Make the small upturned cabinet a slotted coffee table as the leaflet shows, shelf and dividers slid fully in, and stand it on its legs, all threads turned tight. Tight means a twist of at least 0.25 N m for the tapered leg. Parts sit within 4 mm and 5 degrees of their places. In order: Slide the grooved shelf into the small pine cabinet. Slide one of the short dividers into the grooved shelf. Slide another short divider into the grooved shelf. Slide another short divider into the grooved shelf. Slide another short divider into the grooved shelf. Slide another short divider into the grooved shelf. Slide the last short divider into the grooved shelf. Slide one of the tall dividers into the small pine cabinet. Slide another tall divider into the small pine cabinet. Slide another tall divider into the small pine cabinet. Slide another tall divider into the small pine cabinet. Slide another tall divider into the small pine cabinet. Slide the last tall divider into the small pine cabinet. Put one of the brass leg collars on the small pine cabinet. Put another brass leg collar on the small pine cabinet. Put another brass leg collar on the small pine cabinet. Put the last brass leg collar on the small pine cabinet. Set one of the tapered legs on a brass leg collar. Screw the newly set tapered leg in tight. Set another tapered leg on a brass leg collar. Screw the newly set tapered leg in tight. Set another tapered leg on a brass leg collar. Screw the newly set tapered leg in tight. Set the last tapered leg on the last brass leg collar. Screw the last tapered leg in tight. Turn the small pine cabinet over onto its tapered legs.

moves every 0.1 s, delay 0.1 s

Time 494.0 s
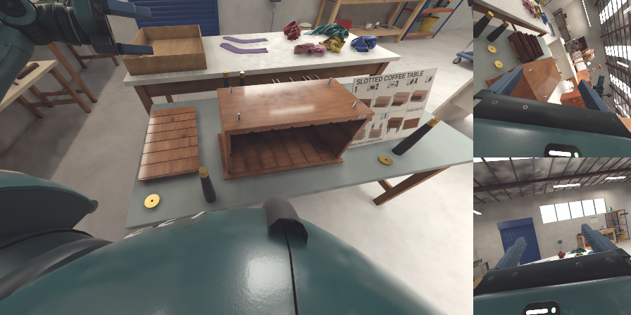C551 R593491338511454588599500488110e632547239 L448528372588520543542427447110e378550284 E513551

B490528487
B490526489
B491525490
B492523490
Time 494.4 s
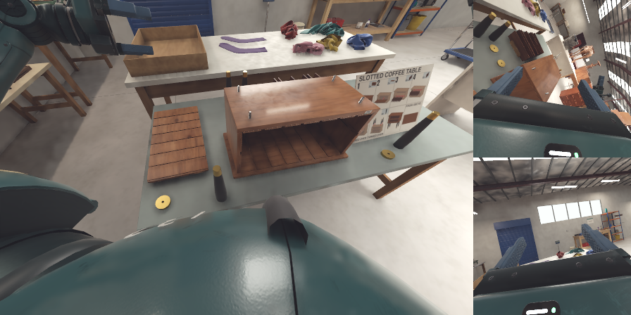C552 R593492338511454588599500488110e632547239 L448528372588520543542427447110e378550284 E513551

B493522490
B493519491
B494517492
B494515493
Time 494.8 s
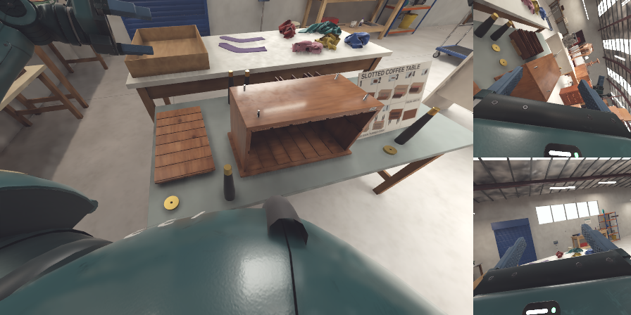C552 R593492338511454588599500488110e633547239 L448528372588520543542427447110e379550284 E513551

B495513495
B496511496
B497508496
B498506497
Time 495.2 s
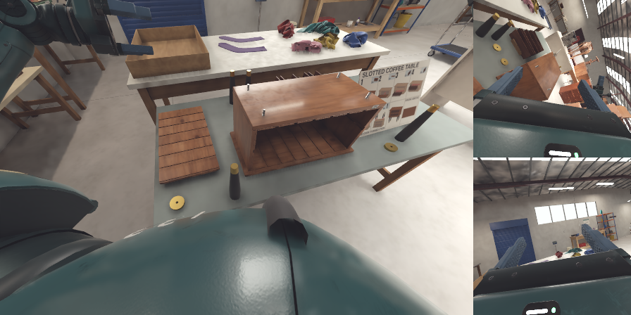C552 R593491338511454588599500488110e633547239 L448528372588520543542427447110e379550284 E513551

B499504498
hold
hold
hold
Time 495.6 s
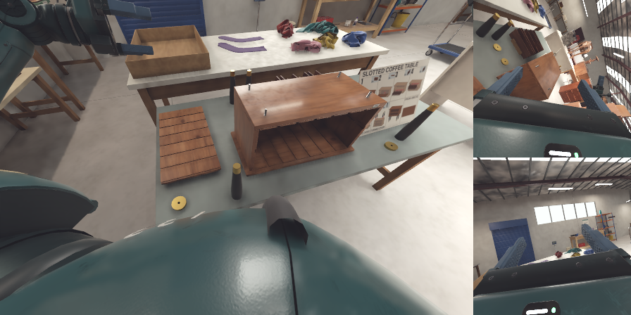C552 R593492338511454588599500488110e634547240 L448528372588520543542427447110e379550284 E513551

hold
hold
R500501500 L500501500
R500505500e500505500 L500505500e500505500
R500512500e500512500 L500511500e500512500
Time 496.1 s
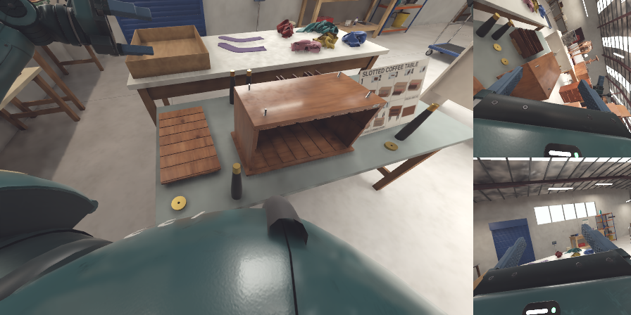C551 R593492338511454588599500488110e633547240 L448529372588520543542427447110e379550284 E513551

R500518500e500518500 L500518500e500518500
R500522500e500521499 L500523500e500521499
R500523500e500521499 L500524500e499520498
R500523500e500521499 L500523500e499520499
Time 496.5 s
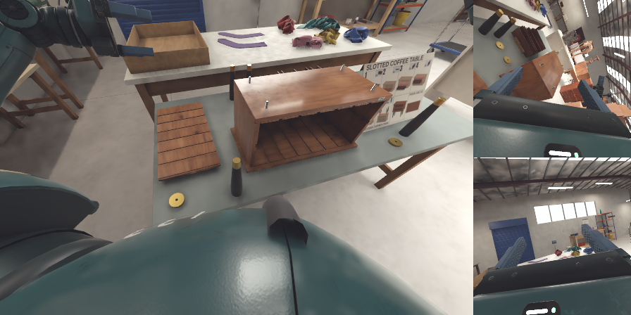C552 R593493338511454588599500488110e633547239 L448530372588520543542427447110e379550283 E513551

R500523500e500522500 L500523500e500522500
R500521500e500522500 L500521500e500522500
R500521500e500522500 L500521500e500522500
R500521500e500521501 L500520500e500521500
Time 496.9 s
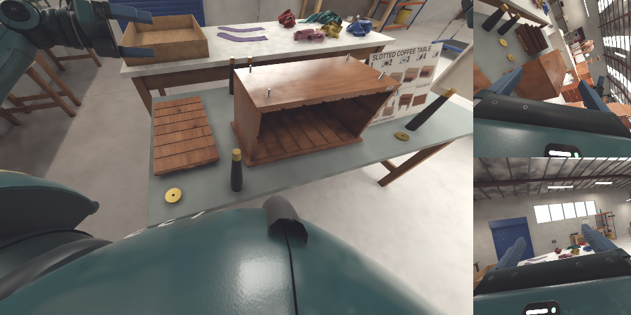C552 R593493338511454588599500488110e633547239 L448530372588520543542427447110e379550283 E513551

R500522500e500522500 L500522500e500522500
R500522500e500522500 L500523500e500522500
R500522500e500522500 L500523500e500522500
R500522500e500522500 L500522500e500522500
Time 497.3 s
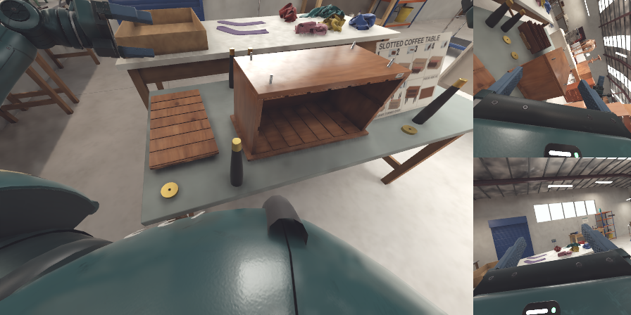C552 R593493338511454588599500488110e633547239 L448530372588520543542427447110e379550283 E513551

R500521500e500522500 L500521500e500522500
R500520500e500521501 L500520500e500522501
R500518500e500520502 L500517500e501521502
R500512500e500516502 L500512500e501517502
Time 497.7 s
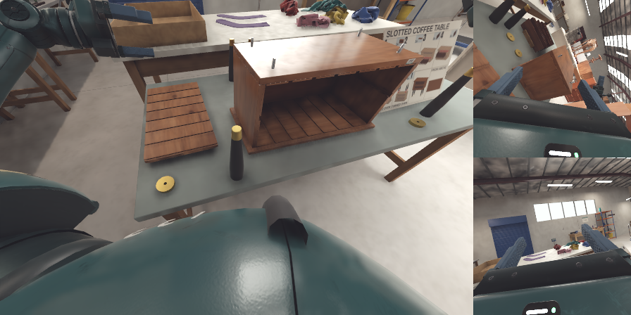C552 R593492338511454588599500488110e633547239 L448529372588520543542427447110e379550283 E513551

R500506500
R500501500 L500501500
hold
hold
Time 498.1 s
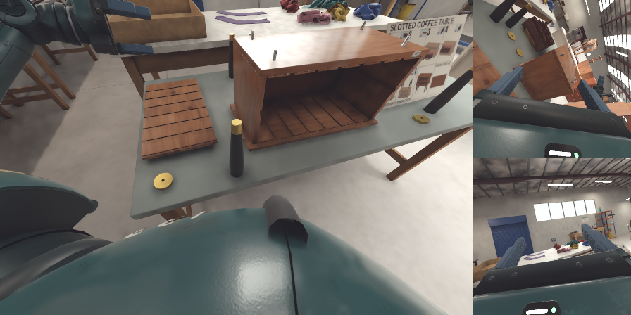C552 R593491338511454588599500488110e633547240 L448528372588520543542427447110e379550284 E513551

hold
L493508501497499498500
L485517501494498497500
L477526502490497495500
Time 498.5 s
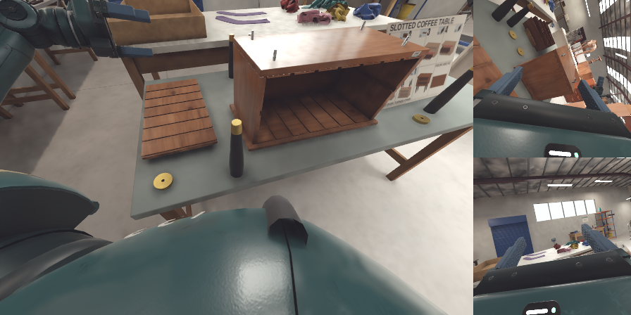C552 R593492338511454588599500488110e633547240 L445532372588520543541423451110e378550281 E513551

L473532503488497494500
L469537504487497493500
L468537504486496493500e499511492
L468537504486496493500e503520495
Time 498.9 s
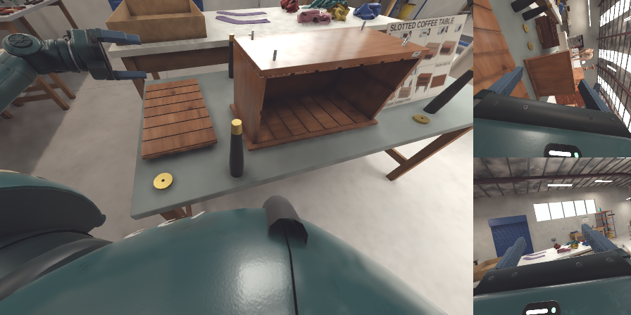C552 R593492338511454588599500488110e633547240 L432546374588519544535412469110e376552276 E513551

L469538504486496493500e506525498
L469538504486496493500e507523500
L469537503486496493500
L470535503487496493500
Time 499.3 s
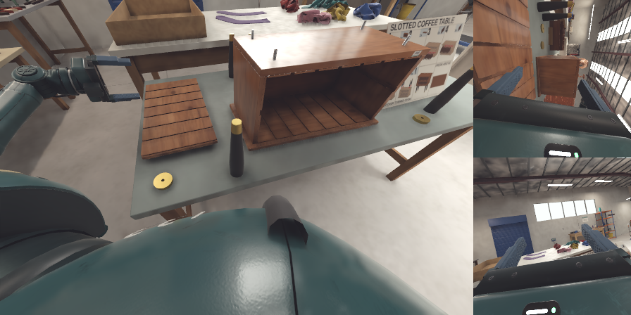C552 R593491338511454588599500488110e633547240 L418562375587519545526404490110e379560276 E513551

L474532503488497494500
L481524503491498496500
L487516502494498497500
L493508501
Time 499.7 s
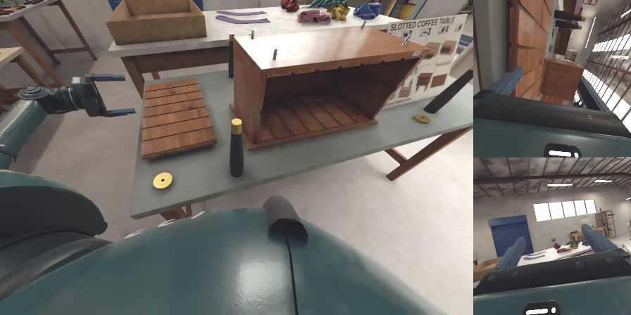C552 R593491338511454588599500488110e633547240 L409573376587518546518402504110e381564279 E513551

L497503500498500500500
hold
hold
L500500501
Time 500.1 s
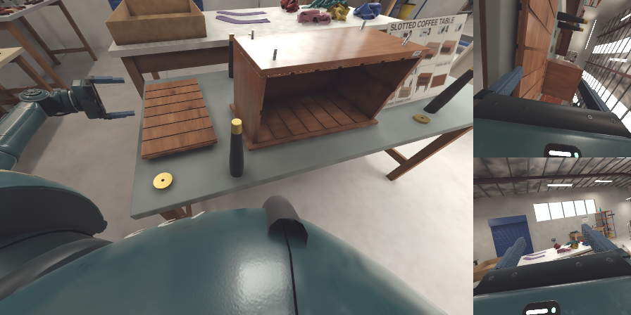C552 R593491338511454588599500488110e633547240 L408574376587519545518402506110e381564279 E513551

hold
hold
L504508500
L508516501
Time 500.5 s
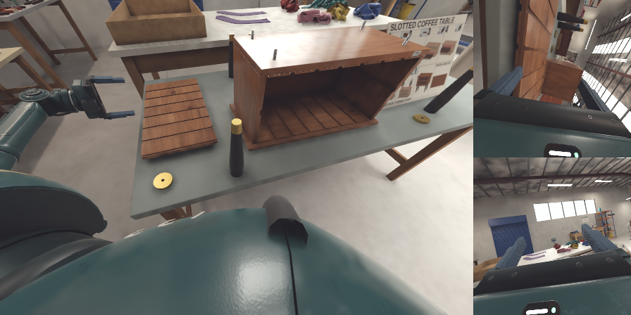C551 R593491338511454588599500488110e633547240 L409575377587519545518402506110e382564279 E513551

L509518501501499500500
L508515501
L504508500
L501503500
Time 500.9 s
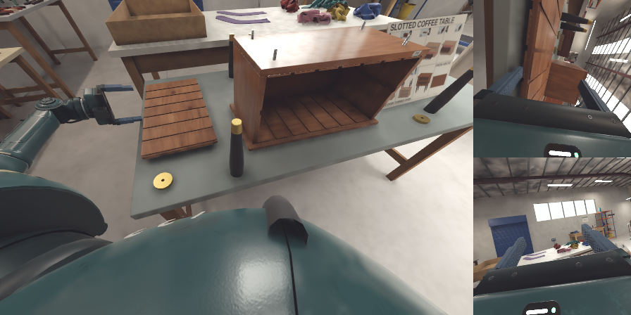C552 R593491338511454588599500488110e633547240 L412581377587519546518402505110e383568279 E513551

hold
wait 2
L501502500
L501504500
L500506500
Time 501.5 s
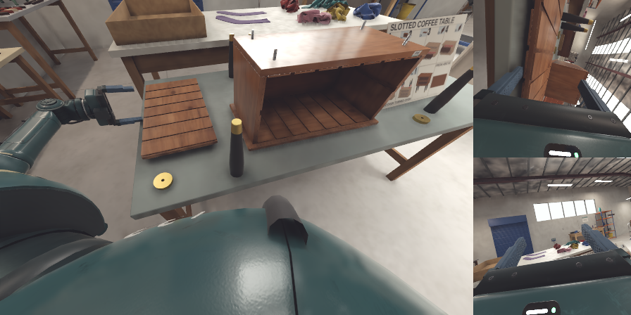C552 R593491338511454588599500488110e633547240 L412582377587519546518402505110e383568279 E513551

L500505500499501500500
L500505500
L500500500500500500500
hold
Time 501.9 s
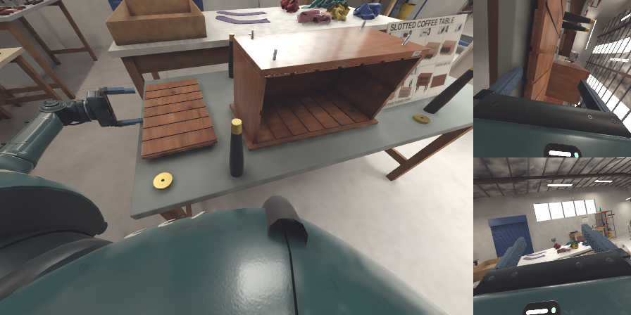C551 R593491338511454588599500488110e633547240 L412583377587518546518402505109e384569280 E513551

hold
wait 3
L504500502
L509500504
L511500505
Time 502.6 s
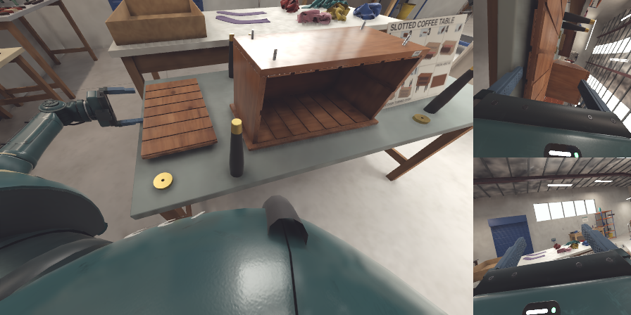C551 R593491338511454588599500488110e633547240 L413583378587519546518402506110e384569280 E513551

L511500506
L510500505
L508500504499500500460
L506499503499500500460
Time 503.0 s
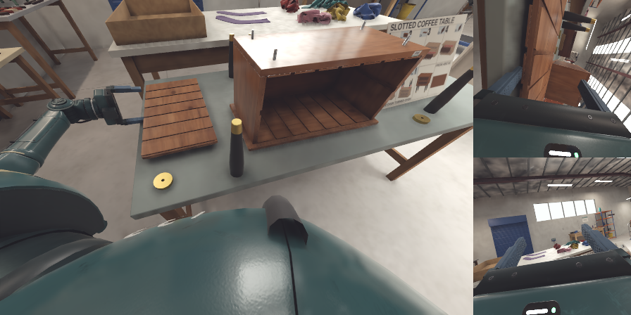C551 R593491338511454588599500488110e633547240 L417583380587520546519402506110e385569281 E513551

L504499502500500500460
L500497500501500500460
L499498500500500500460
L499498500500500501460
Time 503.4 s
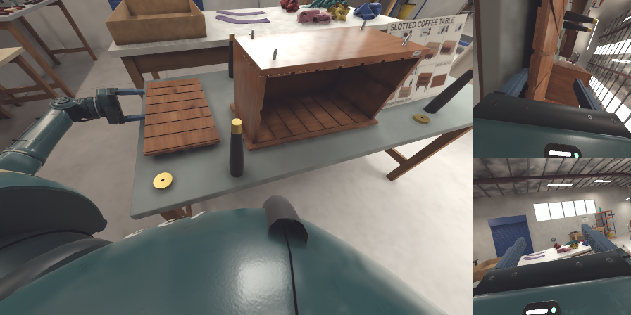C552 R593491338511454588599500488110e633547240 L418583380587520546520402507079e385569281 E513551

L499498500500500501460
L499498500500500501460
L499498500500500501460
L499498500500500501466
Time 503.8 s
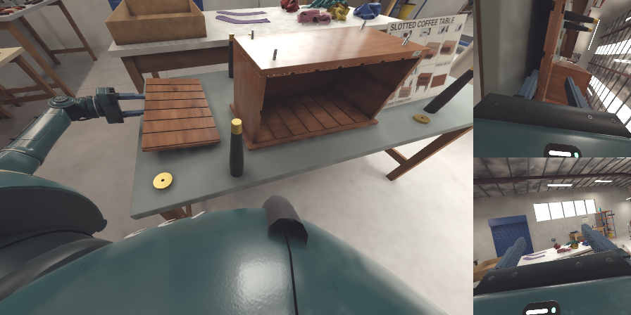C552 R593491338511454588599500488110e633547240 L418583380586522545521403507043e385569281 E513551

hold
hold
L500499500500500500479
hold
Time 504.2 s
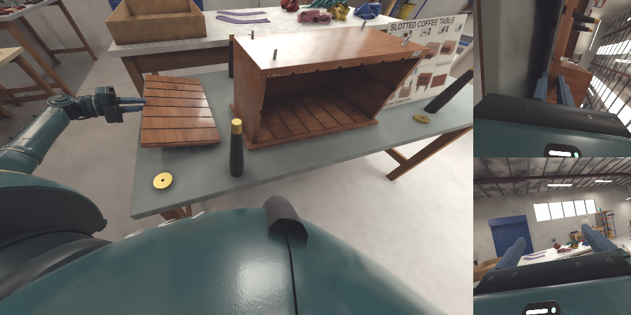C552 R593491338511454588599500488110e633547240 L418582380586523545522403507018e385568281 E513551

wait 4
L500498499
hold
hold
hold
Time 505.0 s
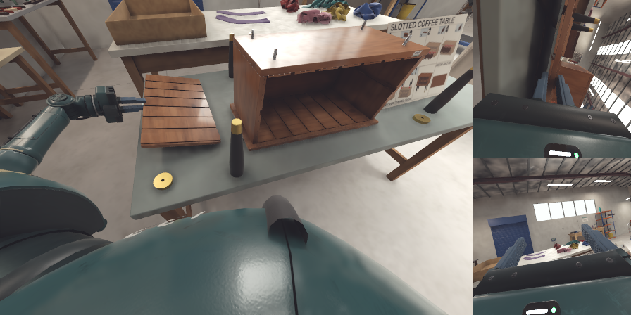C552 R593491338511454588599500488110e633547240 L418582380586523545523403507017e385568281 E513551

L502492500499500503500
L504485501497500507500
L507479503496500511500
L509475503496500512500
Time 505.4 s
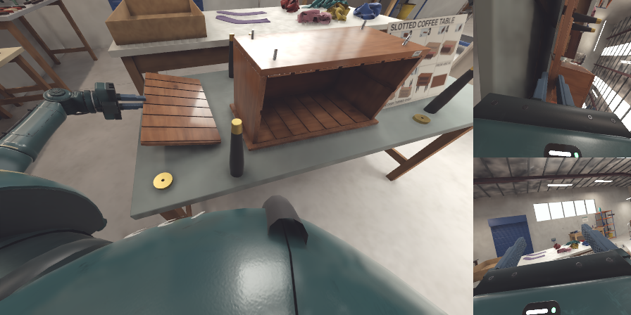C552 R593491338511454588599500488110e633547240 L419578380584532545531405510017e382563282 E513551

L511472504496500513500
L512472504496500513500
L514473505496500513500
L515474505496500512500
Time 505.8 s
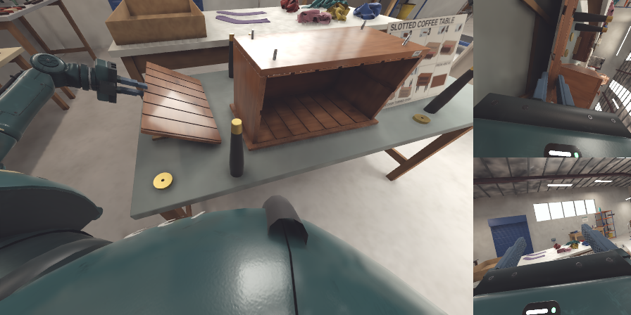C552 R593491338511454588599500488110e633547240 L425567382575552542550415516017e382555287 E513551

L517475506496500512500
L519475506496500513500
L520476507496499513500
L521477507496499512500
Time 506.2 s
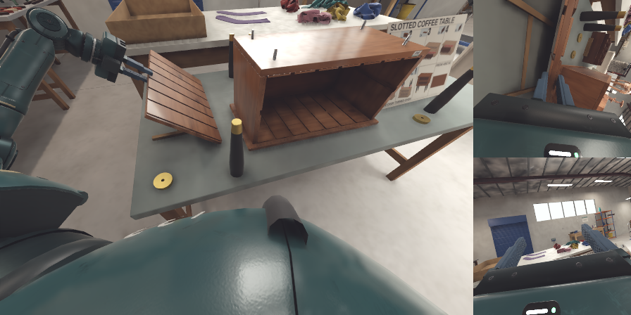C552 R593491338511454588599500488110e633547240 L432558384562569537567429521018e389550298 E513551

L521479507496500512500
L522480507496500512500
L524481508496499512500
L524482508497499512500
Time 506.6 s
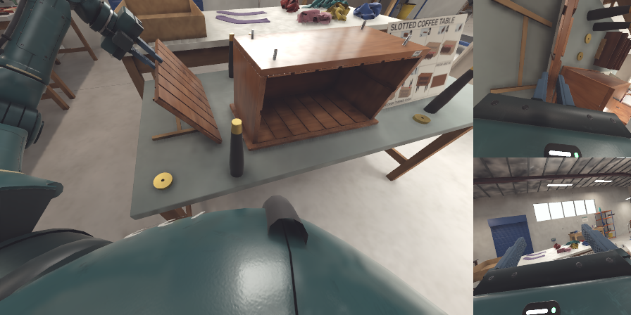C552 R593491338511454588599500488110e633547240 L442550388546583532580446526018e401542310 E513551

L524483507497500512500
L524485507497500511500
L521487506498500509500
L515492505499500507510
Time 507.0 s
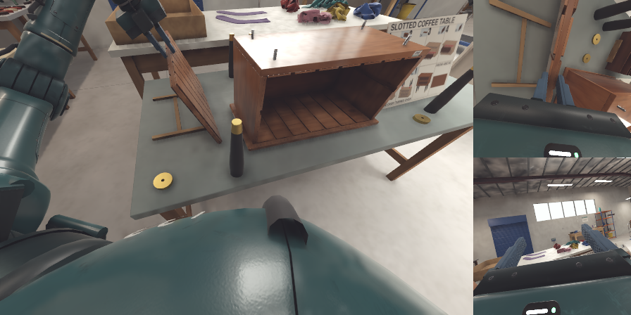C552 R593491338511454588599500488110e633547240 L452545391528592526589465529018e415534318 E513551

L508495502500501503507
hold
hold
L501503501
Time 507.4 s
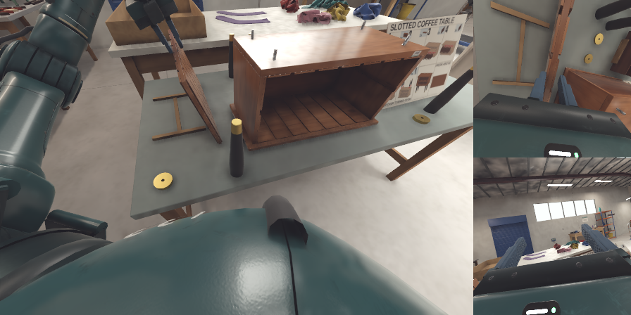C552 R593491338511454588599500488110e633547240 L455543392524594525591469529025e417532320 E513551

L503509503
L504517504
L505521505500500500500
L505520506e499508500
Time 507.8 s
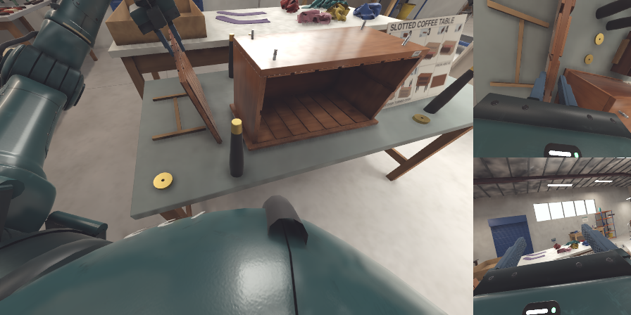C552 R593491338511454588599500488110e633547240 L456548393524594525590469529025e417535320 E513551

L506519505e499505500
L504516504e499506499
L502509502
L501503501
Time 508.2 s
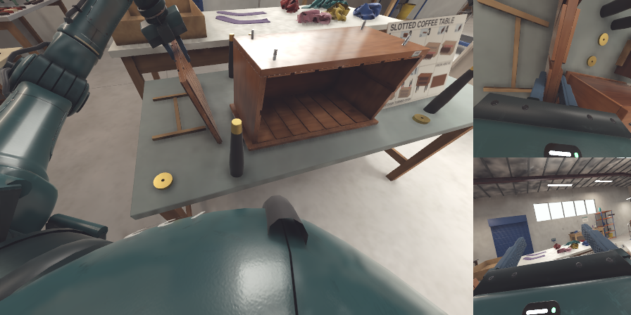C552 R593491338511454588599500488110e633547240 L458555395524594525590469529025e417537320 E513551

hold
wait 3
L500499500500500500475
hold
L501499500
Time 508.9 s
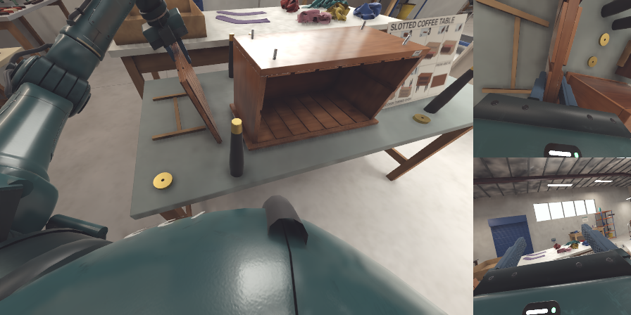C552 R593491338511454588599500488110e633547240 L458555395524594525590469529019e417537320 E513551

hold
hold
hold
hold
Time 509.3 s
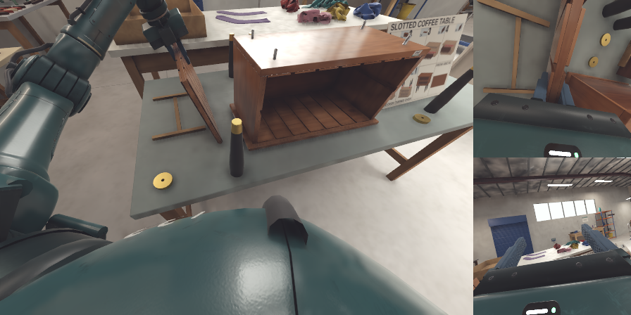C552 R593491338511454588599500488110e633547240 L458555395523594525591470529018e418537320 E513551

hold
L501488500
L501476500
L500465498502500498500
L498460495503499497500
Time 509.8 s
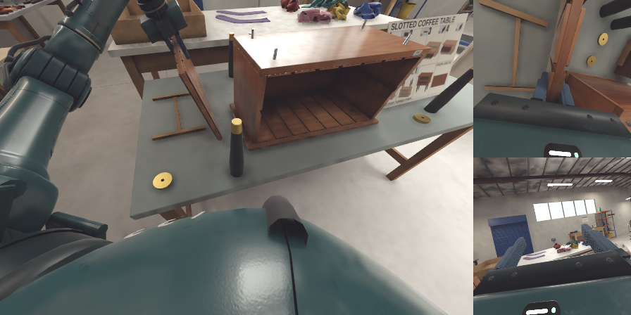C552 R593491338511454588599500488110e633547240 L458548395524594525591469529018e420533321 E513551

L496458490504498494500
L495457483506497491500
L493455477508495488500
L492454473508495486500
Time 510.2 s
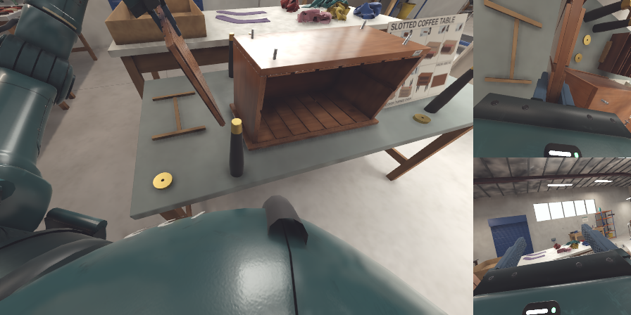C552 R593491338511454588599500488110e633547240 L456530388533588534585457531018e413530318 E513551

L492452472509495485500
L492452471509495485500e475497485
L492452471509495485500e476497484
L494453470510495485500
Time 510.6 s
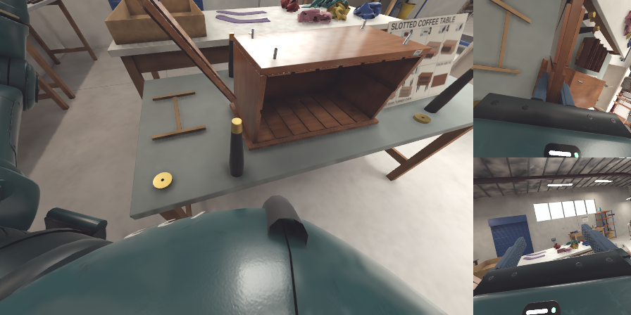C552 R593491338511454588599500488110e633547240 L452511376546576546571437531018e403529311 E513551

L502459467511495484500
L511467465510495484500
L521476463510496484500
L530484461511496484500
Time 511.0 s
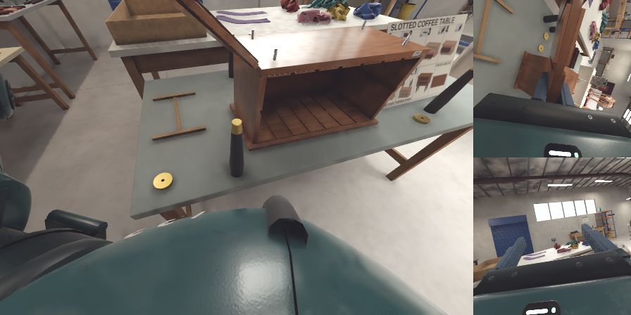C552 R593491338511454588599500488110e633547239 L456497361556556561553419526018e395532306 E513551

L536494465510496485500
L540501471510495484500
L543509482510495484500
L544515491510496484500
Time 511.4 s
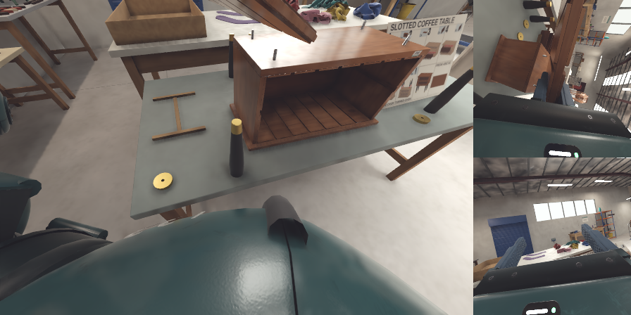C552 R593491338511454588599500488110e633547240 L473499349559534573531407518018e393538304 E513551

L545520500510497485500
L544523506510497485500
L542525509510497486500
L539523508509498487500
